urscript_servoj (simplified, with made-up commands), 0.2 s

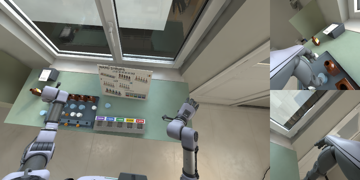R joints -26 7 135 139 58 -140, 390 -304 244, 37 -38 -85, 75 -42 52, 96, tips 15 -12 123, 26 105 124, 5 106 125, -16 106 122, -40 102 103. L joints 1 36 78 -1 -77 88, 389 636 144, 0 0 -100, -4 -100 0, 58, tips 15 -10 124, 24 -83 126, 5 -83 125, -11 -40 66, -27 -38 60. Torso joints 609. Base. Camera 216 6 916, 36 4 -93, 10 -99 0
right: servoj([-0.4479, 0.1261, 2.3529, 2.4307, 1.0056, -2.4360])
right: rq_move(0)
right: set_thumb([0.015, -0.012, 0.123])
right: set_index([0.026, 0.105, 0.124])
right: set_middle([0.005, 0.106, 0.125])
right: set_ring([-0.016, 0.106, 0.122])
right: set_little([-0.040, 0.102, 0.103])
left: servoj([0.0108, 0.6319, 1.3614, -0.0142, -1.3454, 1.5398])
left: rq_move(101)
left: set_thumb([0.015, -0.010, 0.124])
left: set_index([0.024, -0.083, 0.126])
left: set_middle([0.005, -0.083, 0.125])
left: set_ring([-0.011, -0.040, 0.066])
left: set_little([-0.027, -0.038, 0.060])
set_torso([0.609])
set_base([0.000, 0.000, 0.0000])

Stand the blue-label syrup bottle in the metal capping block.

right: servoj([-0.4450, 0.1265, 2.3518, 2.4313, 1.0064, -2.4367])
left: servoj([0.0822, 0.6041, 1.2848, -0.0436, -1.3307, 1.5136])
left: set_thumb([0.015, -0.011, 0.124])
left: set_index([0.024, -0.084, 0.126])
left: set_ring([-0.011, -0.040, 0.067])
left: set_little([-0.027, -0.038, 0.059])
